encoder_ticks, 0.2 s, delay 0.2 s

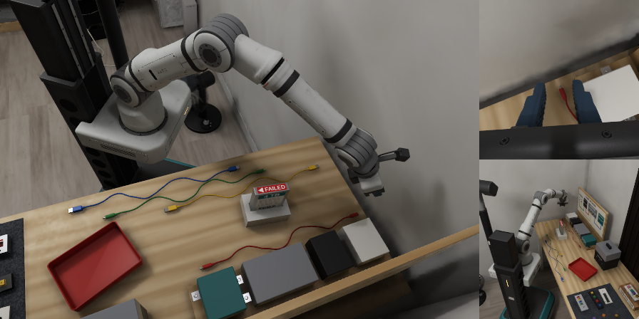R joints 14 42 72 29 39 129, 813 -118 202, 55 17 -81, 31 -95 0, 31. Torso joints 415. Base. Camera 499 -635 940, -7 55 -84, 96 26 9
2208,2523,2869,2381,2486,3520,31,415,0,0,2048

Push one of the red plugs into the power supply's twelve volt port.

2208,2519,2866,2377,2492,3525,31,372,0,0,2048
